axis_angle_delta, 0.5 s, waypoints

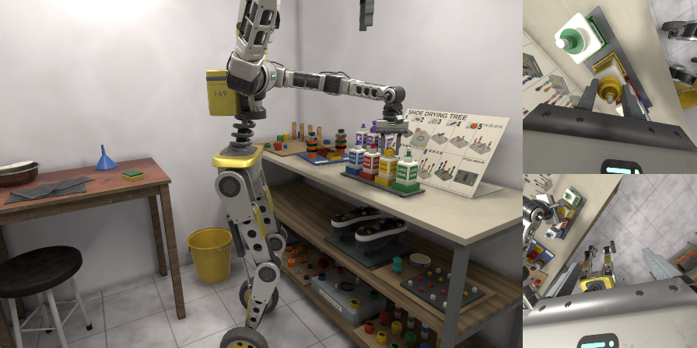R 407 -225 1345, 0 0 -100, 0 -100 0, 110. L 545 18 921, 0 0 -100, -99 16 0, 40. Base. Camera 281 -1269 1231, -17 94 -30, 99 17 -4

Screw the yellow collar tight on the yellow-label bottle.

left position: 0.0 0.0 0.0; rotation: -0.01 0.01 -1.00 0.6; gripper: 6.2
base: 0.0 0.0 0.0
